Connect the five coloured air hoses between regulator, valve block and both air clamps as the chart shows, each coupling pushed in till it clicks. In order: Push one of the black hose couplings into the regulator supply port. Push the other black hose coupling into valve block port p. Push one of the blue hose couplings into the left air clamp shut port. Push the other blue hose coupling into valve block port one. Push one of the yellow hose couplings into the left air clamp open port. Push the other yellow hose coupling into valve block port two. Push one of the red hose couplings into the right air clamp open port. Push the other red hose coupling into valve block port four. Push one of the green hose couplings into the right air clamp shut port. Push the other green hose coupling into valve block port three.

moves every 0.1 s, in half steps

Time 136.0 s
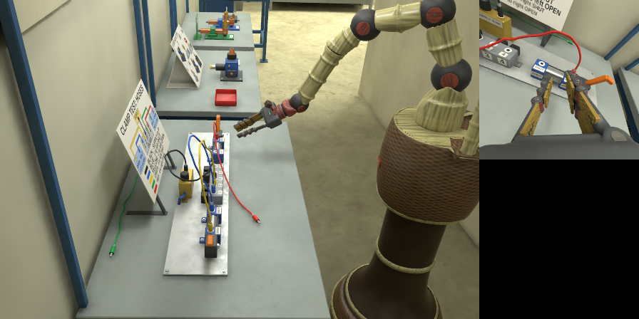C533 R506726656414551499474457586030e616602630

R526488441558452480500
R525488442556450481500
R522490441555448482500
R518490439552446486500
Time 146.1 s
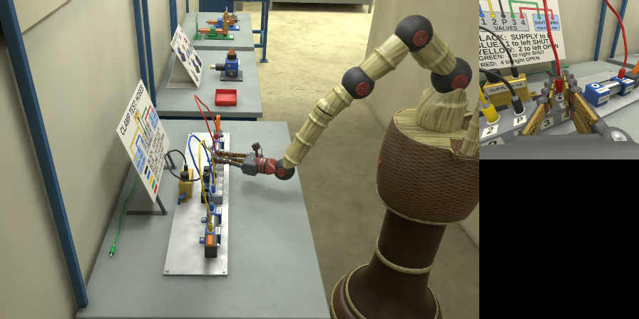C533 R482734613409508540540500591014e604641589

R503516501
R504514500
Re501518502
R503506501
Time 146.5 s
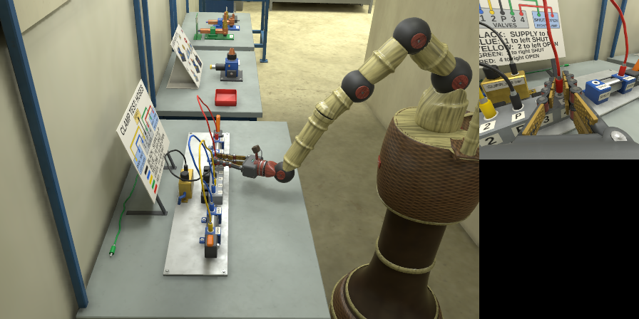C533 R482736613409507541541500591014e604644589

hold
hold
hold
R504508500
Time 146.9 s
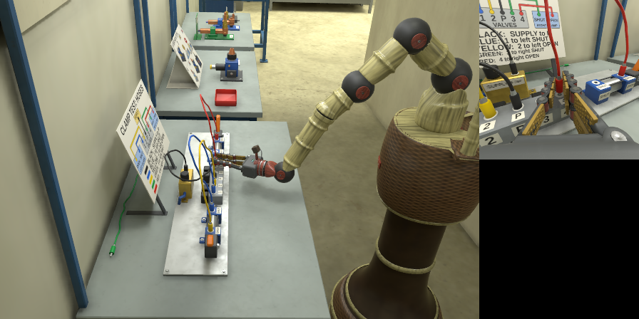C533 R482736613409507541541500591014e604644589

R504512500
R504518500
R506516498498500497500
R507522500
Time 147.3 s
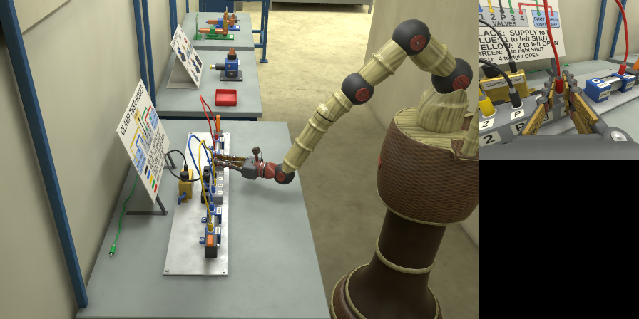C533 R482737613409506541541500591014e603646589

R507526500497498495500
hold
hold
hold
R507512500
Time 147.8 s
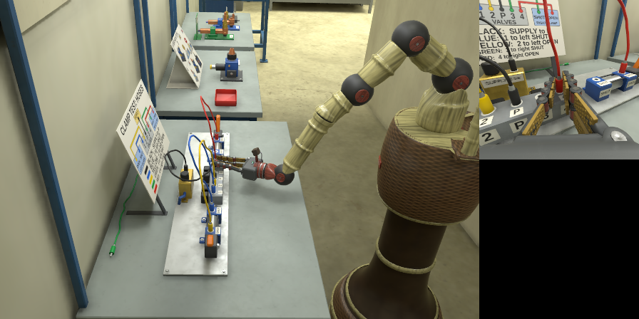C533 R482738613409506541541500591014e603647589

R504506500
R504502500498500497500
R503496501
hold
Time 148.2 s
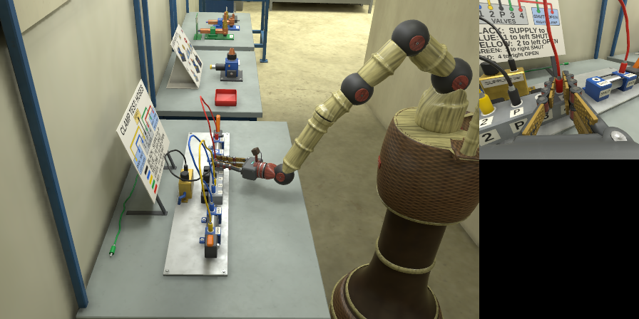C533 R482738613409507541541499591014e603646589

R503496501498498501500
hold
hold
hold
R503498501500500500510
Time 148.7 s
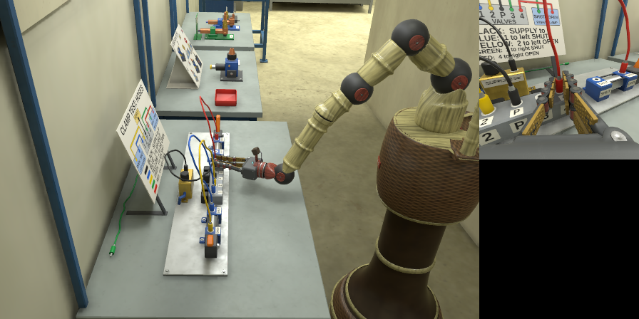C533 R482738613409507540540500591014e603646589

hold
hold
hold
hold
R503496501
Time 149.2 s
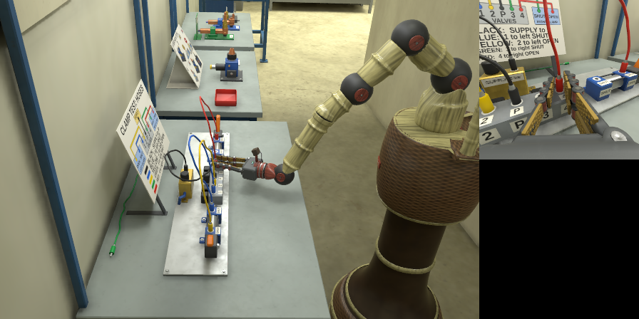C533 R482739613409507540540500592023e603646589

hold
hold
hold
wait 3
R504494502
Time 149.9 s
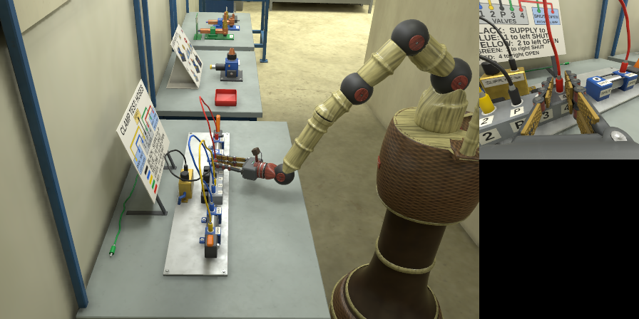C533 R482739613409507540540500592024e603646589

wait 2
R504496502
hold
R506496501
R522492493499500498500
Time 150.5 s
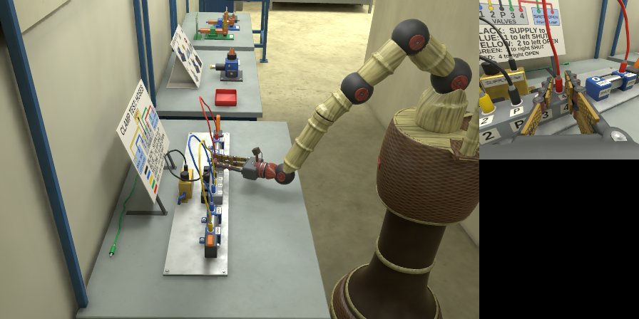C533 R482738613409507540540500592024e604646589

R540486484497500495500
R554476480493500485500
R556468481489502476500
R559464481486502471500
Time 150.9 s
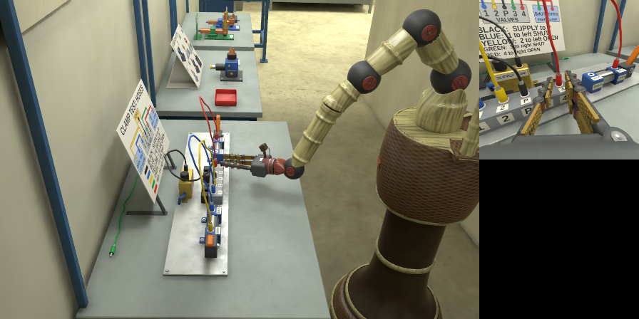C533 R492735609410518540540500592024e608632587

R573466492488502467500
R589468505490504466500
R600470515493506467500
R602472523497508469500
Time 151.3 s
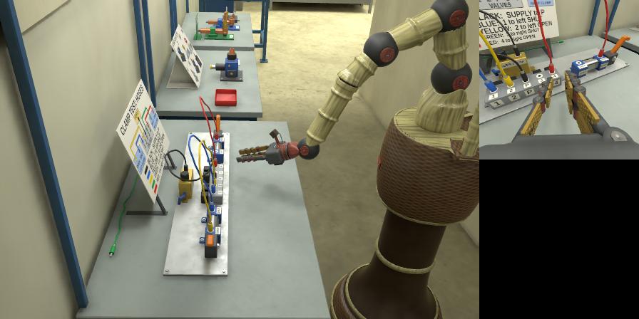C533 R509728608418541539542497591024e618608587

R603476527498508471500
R601478528499508472500
R602478530500508474500
R603478532501510476500
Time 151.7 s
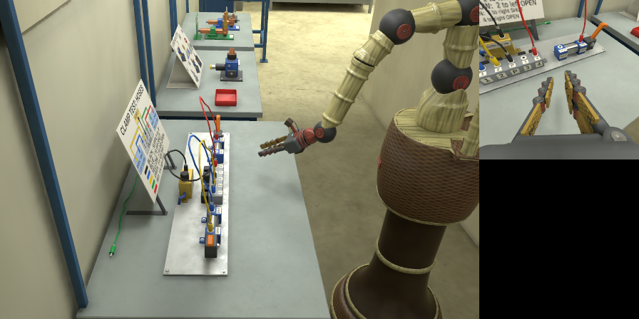C533 R531724614430557542544489589024e627591589

R605478530500510474500
R605478530500508474500
R605476530500508474500
R606478532500508474500
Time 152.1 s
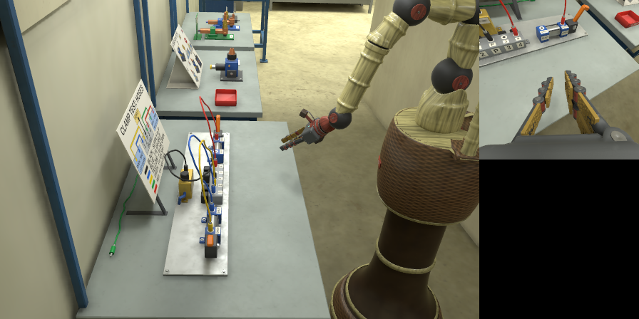C533 R553720619443569545546481587024e635577591

R603478532503508475500
R603478532503510475500
R604478529502510473500
R601478528501508476500
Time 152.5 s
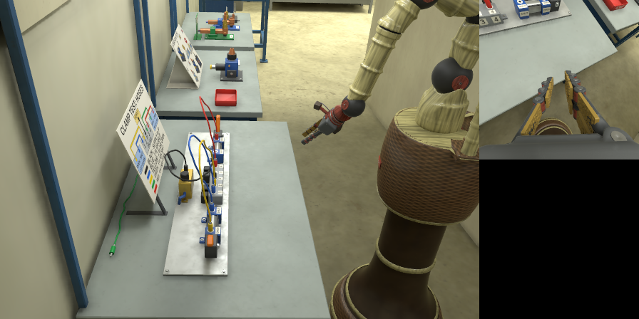C533 R574716625459577548547472584024e641565593

R585482526502508480500
R565486520501506483500
R536492512
R513496506
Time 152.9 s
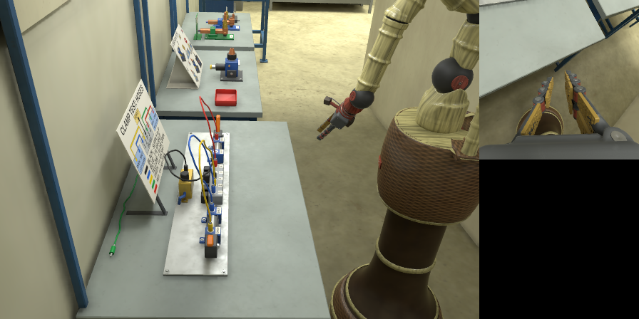C533 R588713629469581550546467583024e644559594

R504498502502502499500
hold
hold
hold
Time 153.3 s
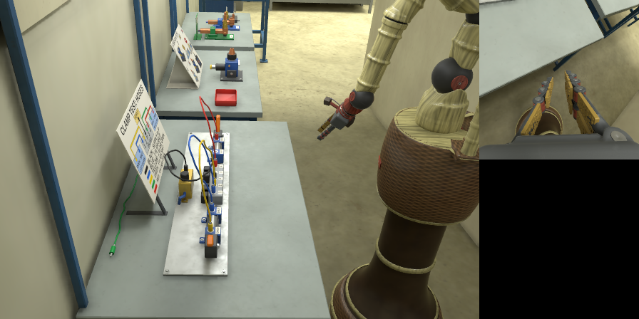C533 R588713629470581551546466582024e643559594

hold
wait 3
B501501501
B504505504
R501498502 B510511508
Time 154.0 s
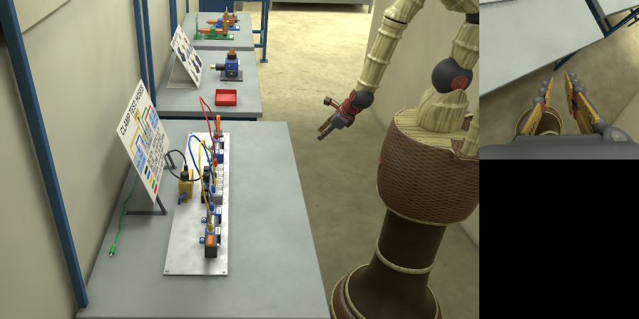C533 R587713628469581550546466582024e642559593

B515517513
B520523518
R500498496 B525528522
B530533526
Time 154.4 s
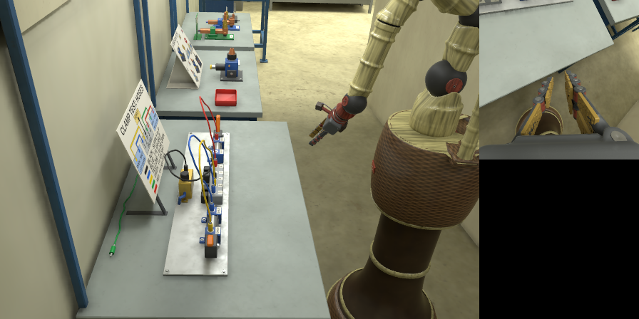C533 R575713616467581549542466584024e632559583

B533538529
B536542532
B539545534
B541548536
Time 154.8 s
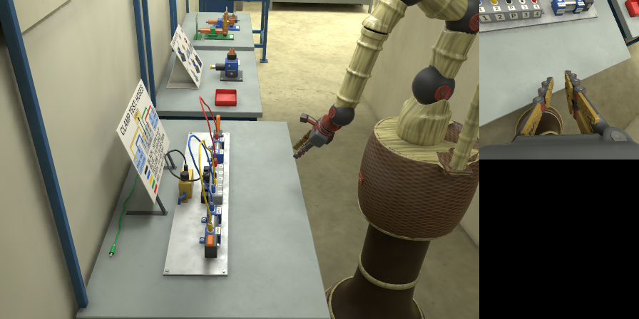C533 R556713590463581545534466588024e616559563

B542549537
B542549538
B542549537
B541548536
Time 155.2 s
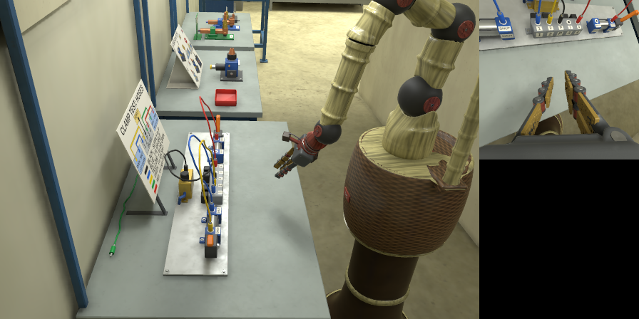C533 R536713557458581541524466591024e599559538

B539546535
B537543533
B534539530
B530535527
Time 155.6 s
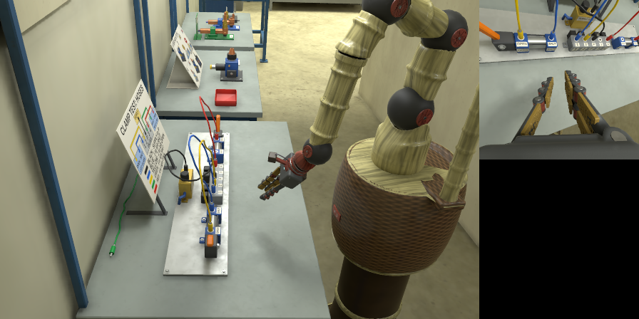C533 R521713527454581537515466593024e586559514

B526531523
B522525519
B517519514
B511513510
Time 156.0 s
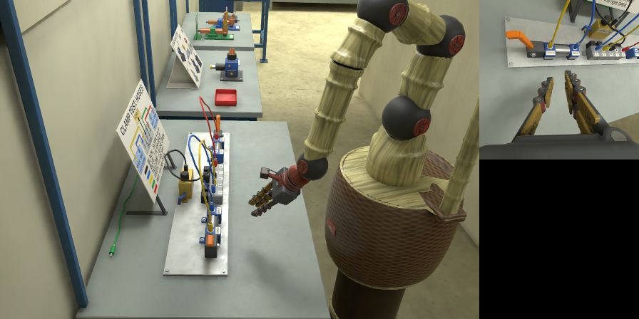C533 R514713508452581534510466593024e579559499

B506507505
hold
hold
hold
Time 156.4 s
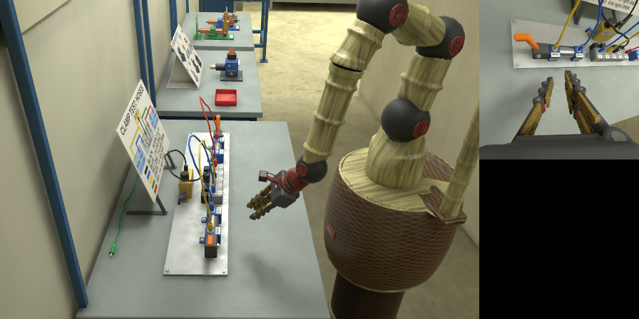C533 R513713506452581534509466594024e578559496

hold
R500498496
R494496480497506502500
R486494459494514506500
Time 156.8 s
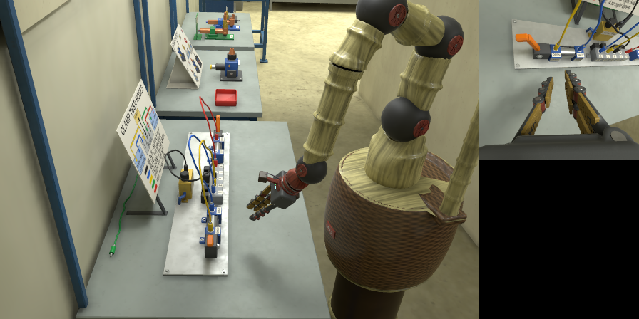C533 R513713504452581534510467594024e578559495

R474492433489522509500
R466492417488526510500
R455492410487530513500
R444494415485532514500
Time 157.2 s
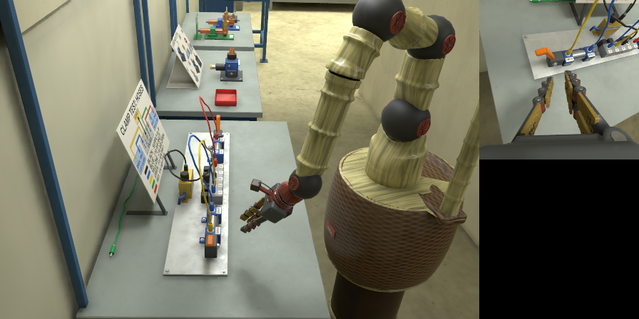C533 R505712487452580537530476592024e573561484

R426496433485532517500
R410496455485532517500
R401498475485532517500
R395498488486530516500
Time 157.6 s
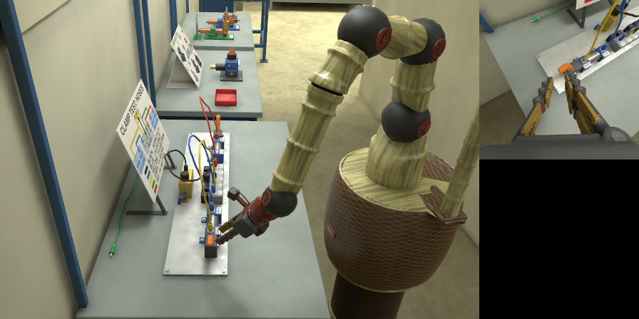C533 R487712475453578540554490583024e563567477

R397500499488528515500
R396500507489526516500
R397502513488524515500
R398506518486524511500
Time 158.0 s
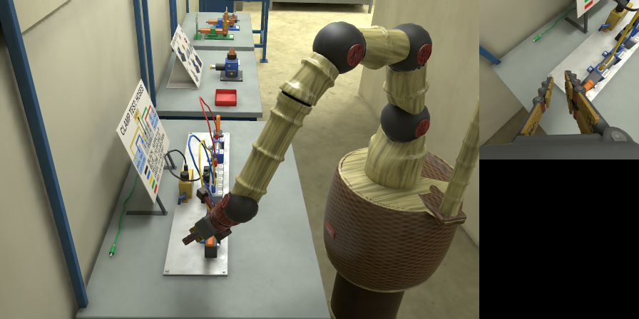C533 R464713476454577544571502571024e551575476

R398508522483524511500
R400514528479524508500
R402518536475524506500
R405522541472524501500
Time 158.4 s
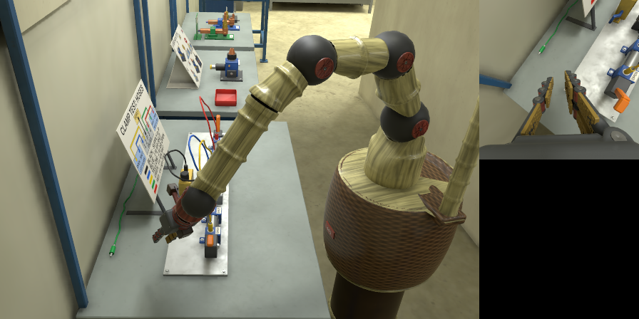C533 R442717481458581541582515555024e538584480

R411526547468524499500
R415530552466522495500
R419536556463522490500
R421538558459522488500
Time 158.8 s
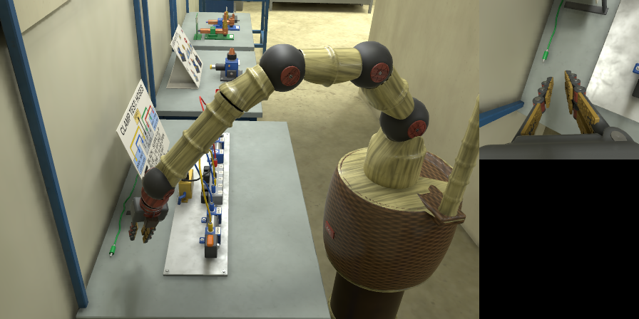C533 R424724491469591527591521534024e523592491

R423542558461524487500
R427544556463524486500
R437546543468520487500
R445546533475516490500
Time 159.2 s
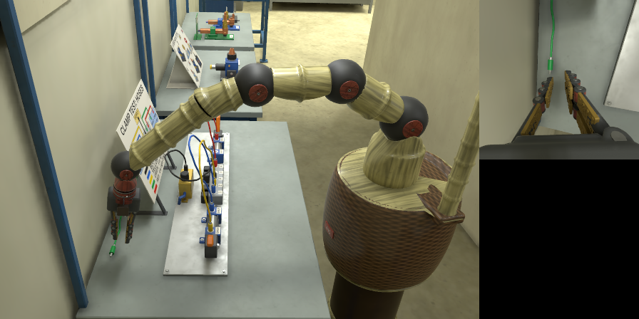C533 R408734501482598506598517513024e510610504

R455546522480514491500
R466544510484512494500
R478536502491508496500
R493518500
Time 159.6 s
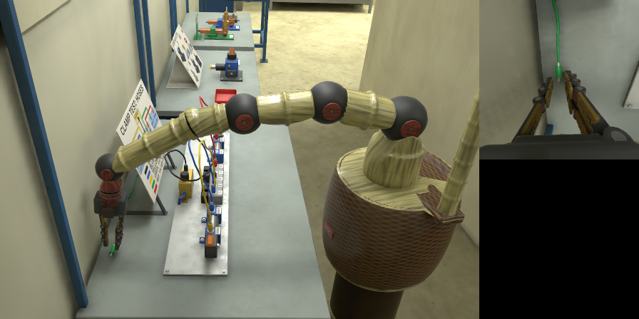C533 R399744504489599496599511502024e505633509

hold
R507492500499500503500
Re506558498
Re506562501
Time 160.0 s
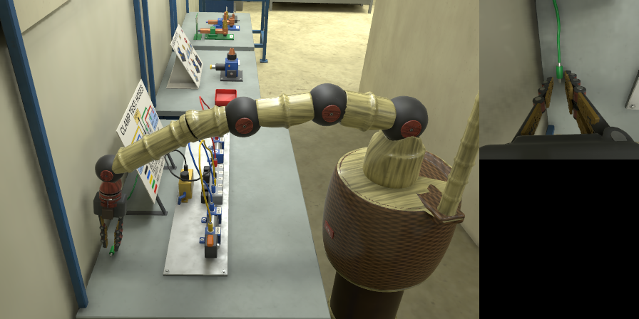C533 R399745504488599496599512502024e505634510

Re504562500
hold
Re503554498
R507496500
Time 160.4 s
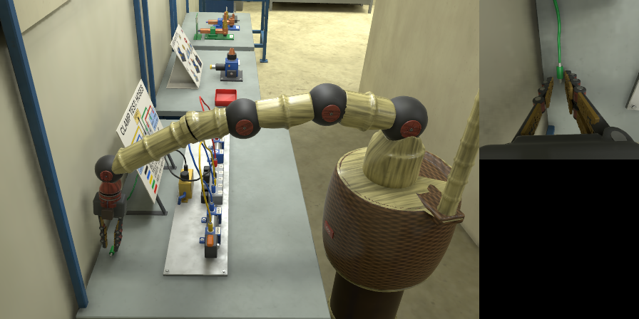C533 R399745504488599496599512502024e505635510

R508504509
R506514520
R503522524
R503524519501498502500
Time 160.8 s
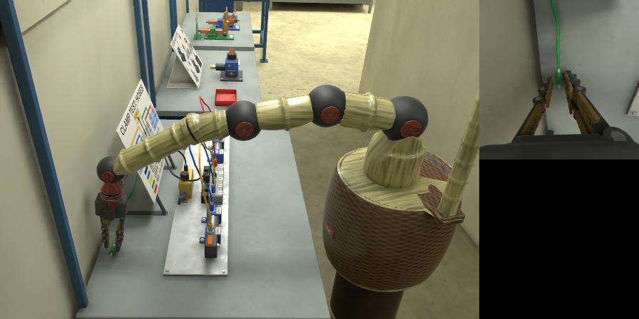C533 R399748507488599496599512502024e505638511

R502522511
R504518502
R506510498
hold
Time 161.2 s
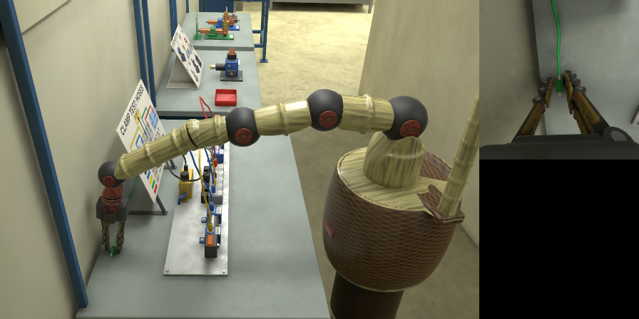C533 R398752509488599496599512503024e505643512

hold
R506500498500500500476
hold
hold
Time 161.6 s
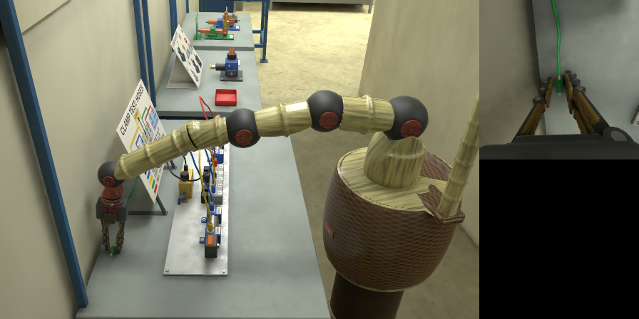C533 R398753509488599497599512503023e505644512

hold
hold
hold
hold
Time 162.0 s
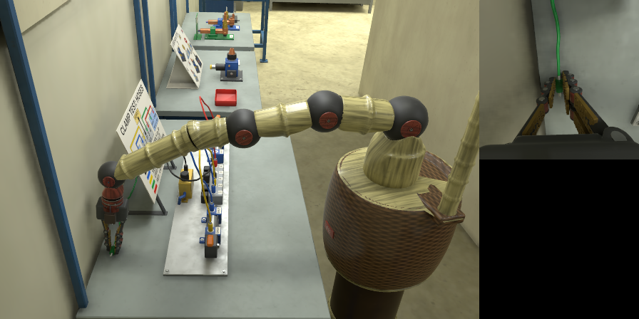C533 R398753509488599497599512503015e505644512

hold
hold
hold
R507474500
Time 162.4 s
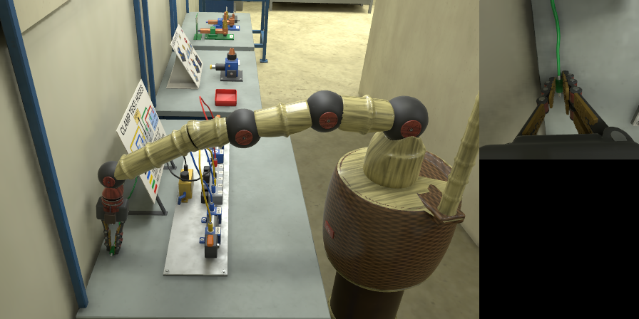C533 R398753509488599497599512503014e505644512

R511446498
R512410492505502504500
R517394482512502507500
R516390461520502513500
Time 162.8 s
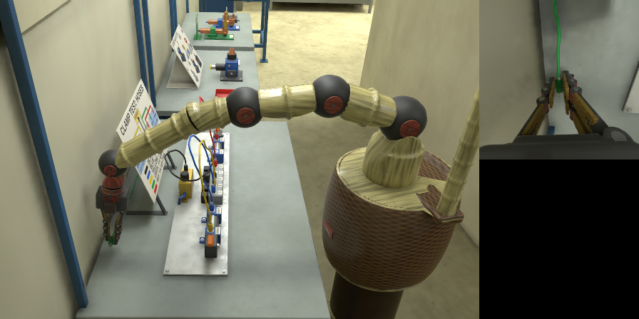C533 R400738507484599500599516502014e507623510

R512398445527502516500
R507404436532502520500
R504404436535502521500
R506404435535502521500
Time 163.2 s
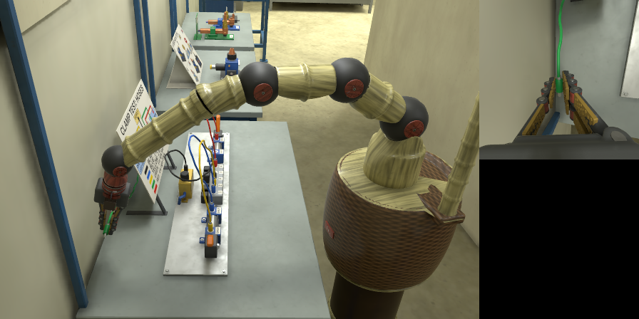C533 R401718495471593520596529506014e514603496

R507402436532504520500
R511402439527504521500
R515400441525502520500
R520400442522502517500
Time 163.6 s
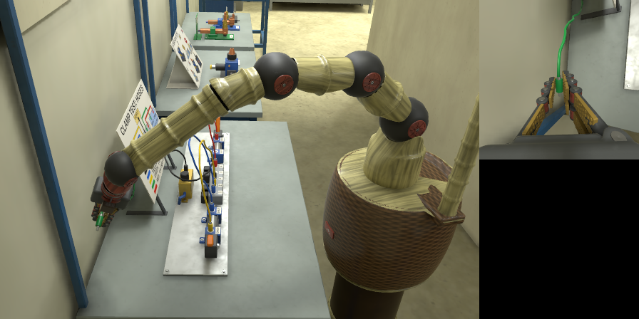C533 R403698481458582538591541511014e523593483

R521400444517502513500
R525402446512500511500
R529402448509500511500
R534402450505500508500
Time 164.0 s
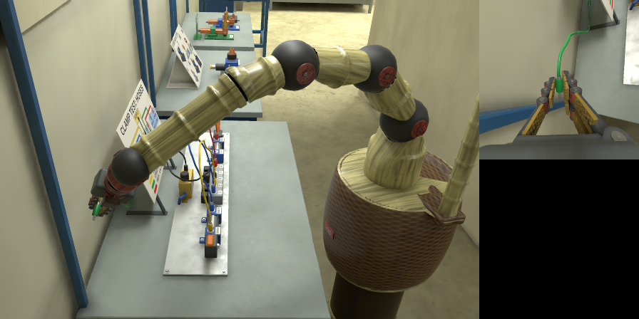C533 R408678469451574546586548516014e531583476

R537402450503500505500
R539402454500500504500
R542404454498498504500
R548406455495498503500
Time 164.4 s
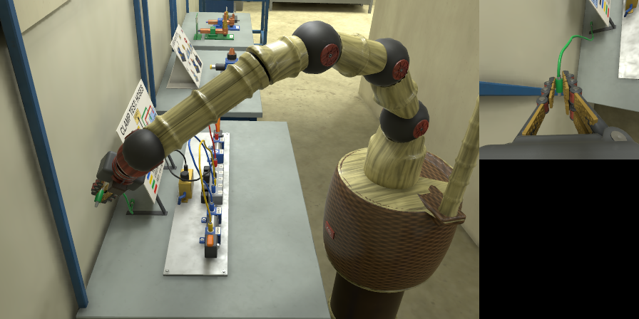C533 R415660459448571547584551517014e541571473

R553408457494498502500
R559410458494498502500
R566416458494498502500
R574424460493498500500
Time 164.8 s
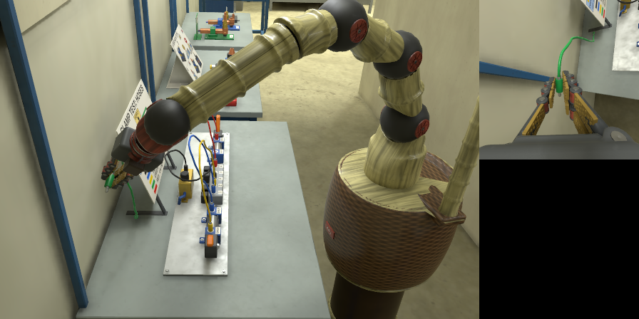C533 R429640448445572542583554516014e553559473

R582430465493498500500
R591438468493498500500
R598448471493500500500
R604458477493500500500
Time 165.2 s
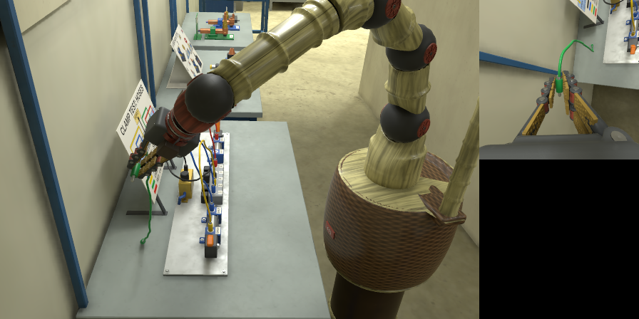C533 R447627440443573537581556515014e568548477

R607468482492498498500
R609474485492498498500
R610476487492498498500
R612480490492498498500
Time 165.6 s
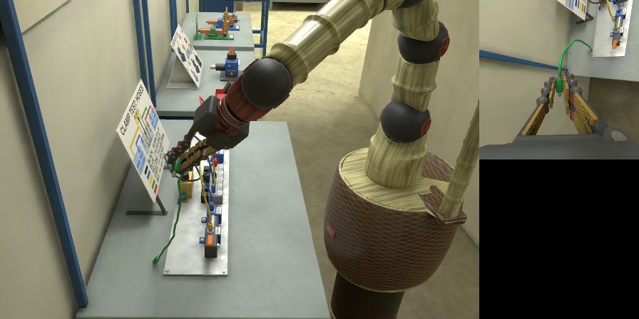C533 R470621436441575531581558513014e584540484

R613482495491498496500
R615486498491498496500
R614488501491498496500
R614492503492498498500
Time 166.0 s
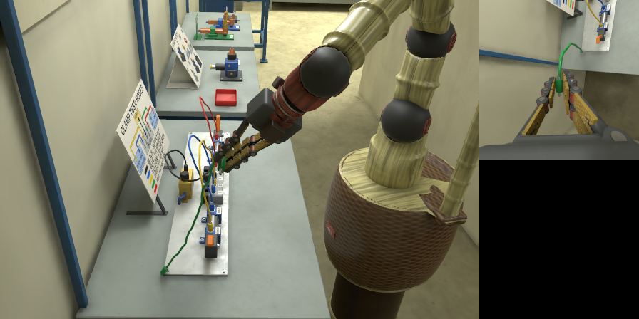C533 R494619434441577525580558511014e600534494

R612492505491498496500
R613494506491498496500
R609496507492498495500
R591496506493500497500
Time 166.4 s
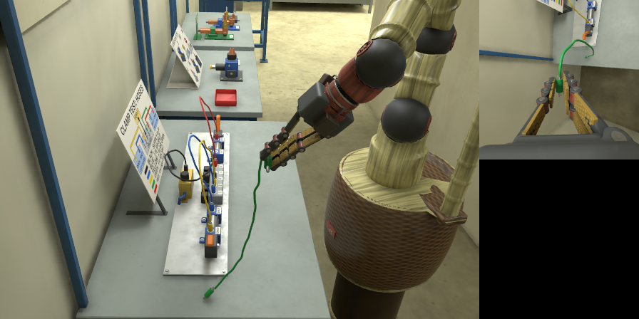C533 R517618435441578518580559509014e612532507

R567496505495500496500
R537498502
hold
Re496482490
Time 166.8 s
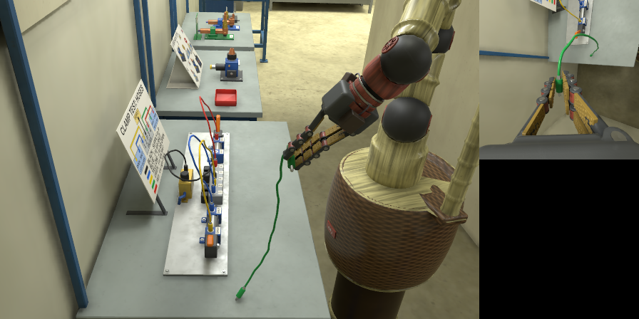C533 R527618435442580516581558508014e615532512

Re497482492
hold
hold
hold
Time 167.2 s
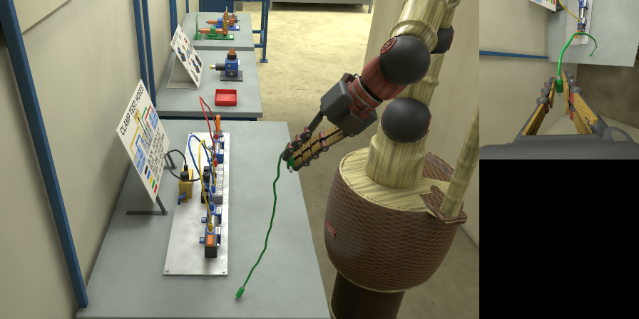C533 R526618435442580516581558508014e615530511

B499498500
B495493500
B489486500
B483478500
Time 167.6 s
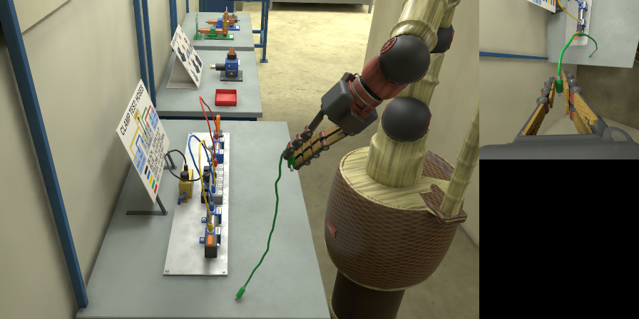C533 R527618437442580517582557508014e616530515

B478471500
B474465499
B470460499
B468457500
